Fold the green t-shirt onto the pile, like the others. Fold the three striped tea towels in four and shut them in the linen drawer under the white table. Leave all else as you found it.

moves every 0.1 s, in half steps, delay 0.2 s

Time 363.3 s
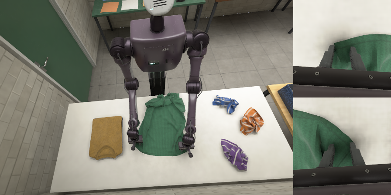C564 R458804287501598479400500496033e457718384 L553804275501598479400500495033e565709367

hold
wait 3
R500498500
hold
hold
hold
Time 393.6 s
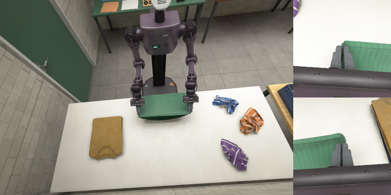C564 R464766336502567426400500498002e464760466 L568766339502567426400500497004e585758467

B552499499
B550499499
B549499499
B547499499
B544500499
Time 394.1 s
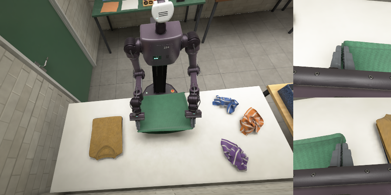C564 R464767307501567426400500498002e464760436 L568767309502567426400500498004e585758437

B541500499
B538499500
B535499500
B531500499
B527500499
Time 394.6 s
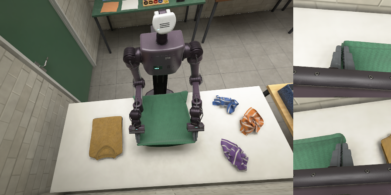C564 R465766285501567426400500498002e464760412 L568767287501567426400500498004e586758413

B524499500
B520499500
B515500500
B510500500
B506500500
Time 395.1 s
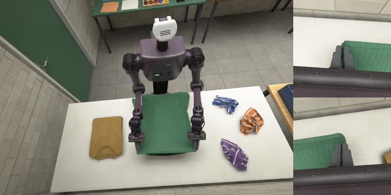C564 R464767270501567426400500498002e465760397 L568767272501567426400500498004e586758398

hold
hold
hold
hold
hold
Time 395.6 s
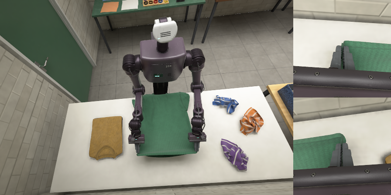C564 R465766268501567426400500498002e465760395 L568766270501567426400500498004e586758395

hold
hold
R500522486508500500500 L500522489507500499500
R502548468514498500500 L502546473516500499500
R502556459517498500500 L504556463517498500500
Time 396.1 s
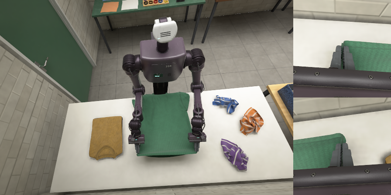C564 R465767268501568426400500498002e465760394 L568767269501568426400500498004e586758395

R504554460518500502500 L504556466517498500500
R502552465518500502500 L503552469518500499500
R501552469517498500500 L503550472517500500500
R501548472516498499500 L502548476514498500500
R501546475513500499500 L500546477513500499500
